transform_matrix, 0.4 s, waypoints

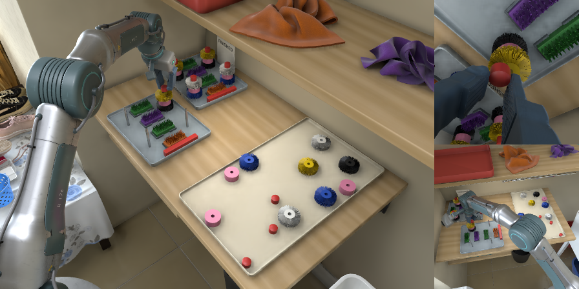R 617 486 112, 22 21 -95, -54 84 6, 20. Base. Camera 155 -412 816, 43 57 -70, 79 -61 -1
matrix: -0.812 -0.539 0.222 0.617 -0.500 0.840 0.209 0.486 -0.299 0.059 -0.952 0.112; gripper: 0.020
base: 0.000 0.000 0.000

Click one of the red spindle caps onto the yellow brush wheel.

matrix: -0.808 -0.543 0.227 0.622 -0.500 0.837 0.223 0.506 -0.311 0.067 -0.948 0.113; gripper: 0.000
